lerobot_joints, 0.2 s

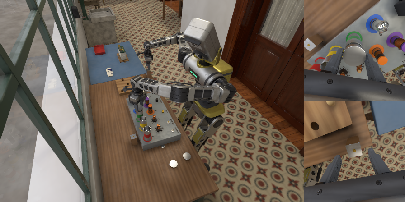R joints 92 118 -101 106 -94 81 -1, 199 -574 109, 0 0 -100, -19 -98 0, 59. L joints 107 1 -111 72 -66 76 12, 470 -43 182, 0 0 -100, -81 -59 0, 49. Torso joints 436. Base. Camera 697 768 1020, -27 -68 -69, -92 38 -2
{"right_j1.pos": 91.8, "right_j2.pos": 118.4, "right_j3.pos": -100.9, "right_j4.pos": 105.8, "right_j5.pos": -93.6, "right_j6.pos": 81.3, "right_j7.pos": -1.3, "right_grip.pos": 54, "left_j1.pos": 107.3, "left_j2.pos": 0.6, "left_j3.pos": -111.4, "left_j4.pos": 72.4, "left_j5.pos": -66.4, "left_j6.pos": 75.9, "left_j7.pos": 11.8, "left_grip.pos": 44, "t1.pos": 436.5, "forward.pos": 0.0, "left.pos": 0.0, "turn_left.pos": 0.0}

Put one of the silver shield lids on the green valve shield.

{"right_j1.pos": 91.8, "right_j2.pos": 118.4, "right_j3.pos": -100.9, "right_j4.pos": 105.8, "right_j5.pos": -93.6, "right_j6.pos": 81.4, "right_j7.pos": -1.3, "right_grip.pos": 54, "left_j1.pos": 106.7, "left_j2.pos": 0.5, "left_j3.pos": -111.7, "left_j4.pos": 72.2, "left_j5.pos": -66.8, "left_j6.pos": 75.5, "left_j7.pos": 11.7, "left_grip.pos": 35, "t1.pos": 436.4, "forward.pos": -0.1, "left.pos": 0.0, "turn_left.pos": 0.0}
